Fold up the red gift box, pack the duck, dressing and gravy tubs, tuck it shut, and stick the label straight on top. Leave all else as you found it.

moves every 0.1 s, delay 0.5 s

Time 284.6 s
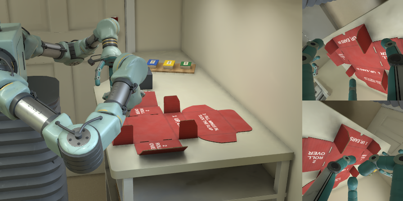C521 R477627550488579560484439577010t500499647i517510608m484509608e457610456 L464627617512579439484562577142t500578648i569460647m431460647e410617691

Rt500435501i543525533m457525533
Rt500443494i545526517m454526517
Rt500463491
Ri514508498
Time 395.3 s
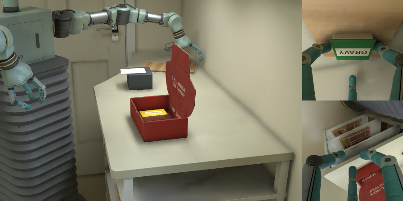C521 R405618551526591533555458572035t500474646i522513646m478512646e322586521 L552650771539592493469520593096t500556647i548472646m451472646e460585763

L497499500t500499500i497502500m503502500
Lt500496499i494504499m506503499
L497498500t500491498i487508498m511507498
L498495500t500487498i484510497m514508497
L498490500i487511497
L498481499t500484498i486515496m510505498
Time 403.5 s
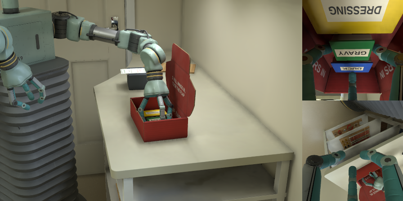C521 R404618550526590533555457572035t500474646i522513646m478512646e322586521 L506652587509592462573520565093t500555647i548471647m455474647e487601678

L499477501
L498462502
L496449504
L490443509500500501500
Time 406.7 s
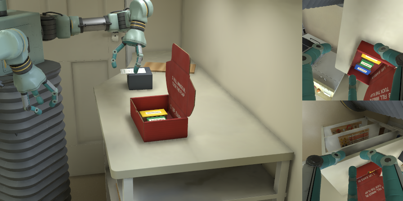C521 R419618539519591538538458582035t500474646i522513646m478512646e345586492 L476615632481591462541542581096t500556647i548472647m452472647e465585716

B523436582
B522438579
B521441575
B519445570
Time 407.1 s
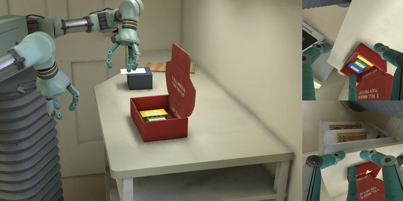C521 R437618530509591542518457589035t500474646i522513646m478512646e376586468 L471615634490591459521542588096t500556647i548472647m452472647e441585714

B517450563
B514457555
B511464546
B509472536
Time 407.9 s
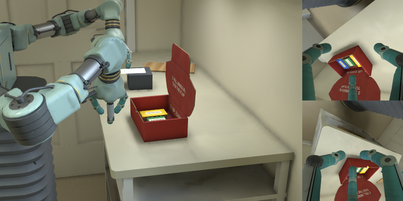C521 R471618525492590542483457589035t500474646i522513646m478512646e438586445 L463615635507591458485542590096t500556647i548472647m452472647e403585697

hold
L499499500
hold
hold
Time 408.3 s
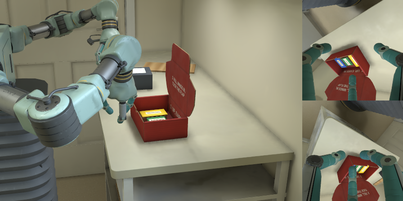C521 R475618526490590541478457588035t500474646i522513646m478512646e447586444 L461615635509591459481542589096t500556647i548472647m452472647e399585694

hold
hold
hold
B502500502
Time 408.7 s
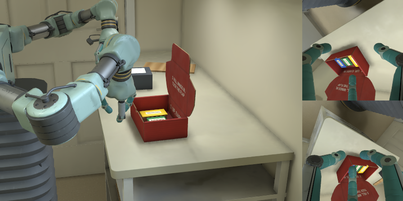C521 R474618526490591541478457588035t500474646i522513646m478512646e446586444 L461615635509591459481542589096t500556647i548472647m452472647e399585694

B507500509
B512500515
B511500514
hold
hold
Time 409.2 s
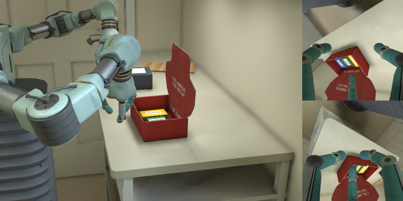C521 R474618527490591541478457588035t500474646i522513646m478512646e447586444 L461615635509591459481542589096t500556647i548472647m452472647e399585694

hold
hold
hold
hold
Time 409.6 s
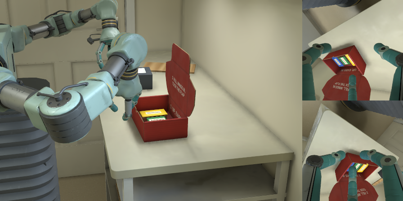C521 R481618532488591541476458587035t500474646i522513646m478512646e454586448 L464616640510591459478542588096t500556647i548472647m452472647e398585696

hold
hold
hold
hold
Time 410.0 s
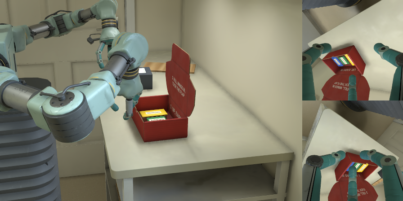C521 R478617531489591541475457587035t500474646i522513646m478512646e454586448 L461615639511591459478542588096t500556647i548472647m452472647e398585696

Re501500502 Le504504498
Le507512496
Le509519495
Le510522494
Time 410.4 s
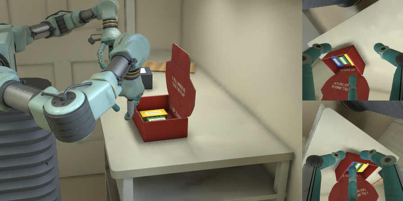C521 R479618531489591541476458587035t500474646i522513646m478512646e454586448 L462615639510591459478542588096t500556647i548472647m452472647e398585696

Le511521493
L499499499e512520492
Le510516493
R499499500
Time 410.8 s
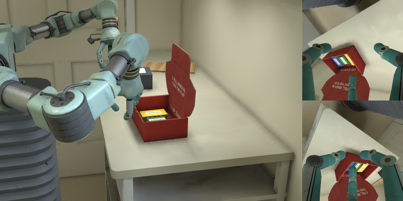C521 R479618531489591541476457587035t500474646i522513646m478512646e454586448 L462615639510591459478542588096t500556647i548472647m452472647e399588695

hold
hold
hold
hold
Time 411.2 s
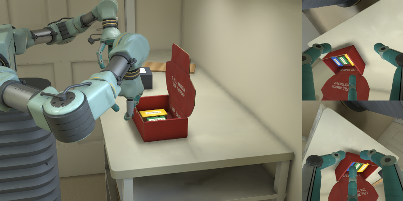C521 R479618531489591541476457587035t500474646i522513646m478512646e454586448 L462615639510591459478542588096t500556647i548472647m452472647e402595693

Re503509504 Le502500499
Re505516507
Re506522509
Re506523510
Re506524511
Re506524512
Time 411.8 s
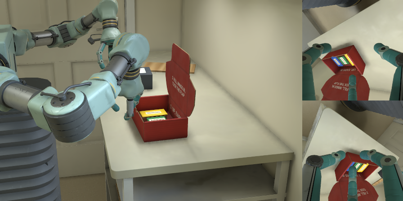C521 R479618531489591541475457587035t500474646i522513646m478512646e454587448 L462615639510591459478542588096t500556647i548472647m452472647e402596693

Re506519512
hold
hold
hold
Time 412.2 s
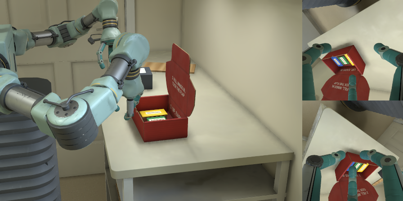C521 R479618531489590541475457587035t500474646i522513646m478512646e456594451 L462615639510591459478542588096t500556647i548472647m452472647e402596693

hold
R503495502501495495500 L503495499501505495500t500493500i494504500m506504500
R508491505503489491500 L508492499502511490500t500488500i490506500m510506500
R515487509505482485500 L514488498504519485500t500489500i490506500m510506500
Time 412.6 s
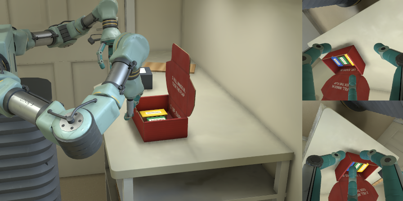C521 R479618531489590541476457587035t500474646i522513646m478512646e457599453 L462615639510591459478542588096t500556647i548472647m452472647e402596693

R519484511506477481500 L517486498505523481500t500489500i490506500m510506500
R521483511506475479500 L519484498505526479500t500489500i490506500m510506500
R521482511506474478500 L520483498505526478500t500488500i490507500m511506500
R521482512506474478500 L520483498505526478500t500488500i489507500m511506500
R521482512506474478500 L520483498505526477500t500497499i498501499m502501499
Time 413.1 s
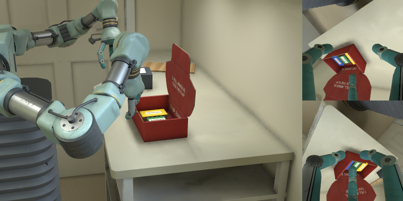C521 R482616533493590543462458583035t500474646i522513646m478512646e458598454 L465613639514590459492542590077t500546647i540476647m459477647e403595693

R522482512507475478500 L520484498505526477500t500491497i489506496m511506496
R522482511507475478500 L520484498505526477500t500496500i496502500m504502500
R522482512507474478500 L520484498505526478500t500497501
R522482512506474478500 L520483498505526478500t500502501i501500501m499500501
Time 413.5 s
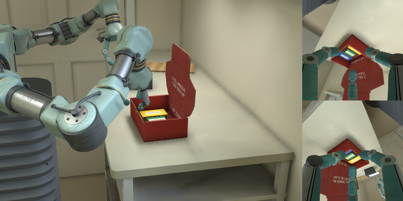C521 R489611536500588547433465566035t500474646i522513646m478512646e460595456 L472609638523588459526535590054t500534647i530483647m470482647e405592692

R521483512506474478500 L520483498505526478500t500490496i486508494m514508494
R522483511507474478500 L520483498505526477500t500499500i499500500m501501500
R522483511507474478500 L521484498505526477500t500494498i493504497m507504497
R522482512507474478500 L521484498505527477500t500504502i506497503m494497503
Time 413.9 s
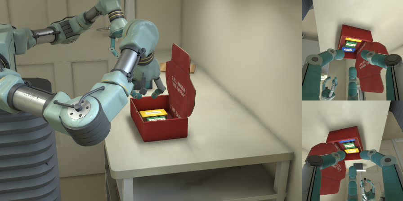C521 R499604541508582556407485535035t500474646i522513646m478512646e461593458 L480602638534582454564515575037t500526646i523487646m477486646e407591691

R522482512506475478500 L521484498505526478500
R522482512507475478500 L521484499505526478500
R522482511507474477500 L521484498505526477500
R522482511507474477500 L521484498505526477500i501499500
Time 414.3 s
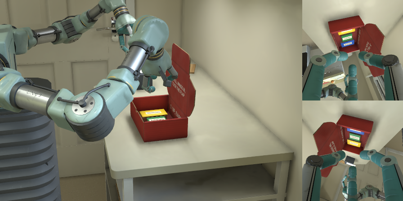C521 R507598546509575565400509503035t500474646i522513646m478512646e464592462 L488597637539575447586491551026t500523645i518490645m482490645e409590689

R522482512506474477500 L521484498505526477500
R523483514506474478500 L522484497505526477500
R525488522506474478500 L528489492506527477500
R526494530507475478500 L534495485505526478500
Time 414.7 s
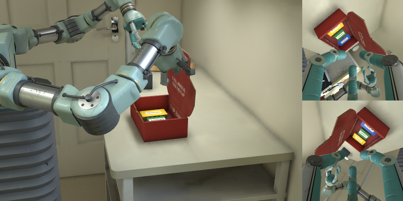C521 R514593550507569572408532478035t500474646i522513646m478512646e467589467 L495592636540569439592468524033t500525646i521488646m479488646e414589686

R525501535506478481500 L537501480505523480500
R521504533505482484500 L534504480504518484500
R512503522503489490500 L521503486503511489500
L508501493
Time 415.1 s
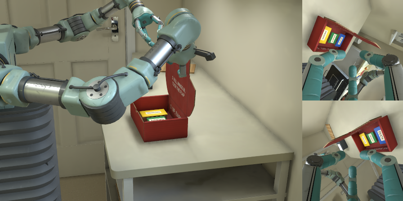C521 R524586555499561579435559453035t500474646i522513646m478512646e471584477 L505586635536561429580440490034t500525646i522487646m478488647e421584680

L499498498
hold
hold
R499500500
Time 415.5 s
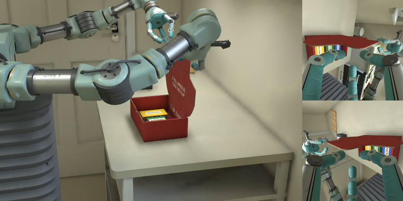C521 R532587567491557582460573445035t500474646i522513646m478512646e475579494 L517588628530558424561427469034t500525646i522487646m478488647e433579667

hold
L499500499
hold
hold
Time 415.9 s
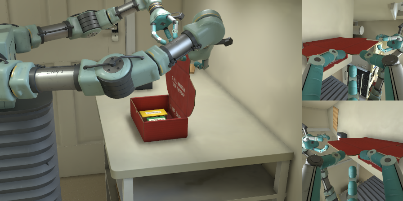C521 R532587567492557582461574445035t500474646i522513646m478512646e475579494 L517587628531557424560426468034t500525646i522487646m478488647e433579667

hold
hold
R495505507t500504500i496498500m504498500 L499505489t500496500i496502500m504502500
R493510513 L501511480
